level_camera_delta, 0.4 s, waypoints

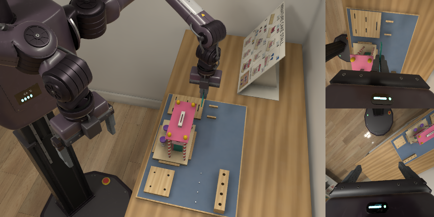R -176 595 402, 0 100 0, 70 0 72, 110. L 139 903 834, 0 100 0, 97 0 -24, 3. Base. Camera 1114, -2 76 65, 100 2 0

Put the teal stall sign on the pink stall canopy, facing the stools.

R499500501500500500500 L451476430500500501497 B500500500
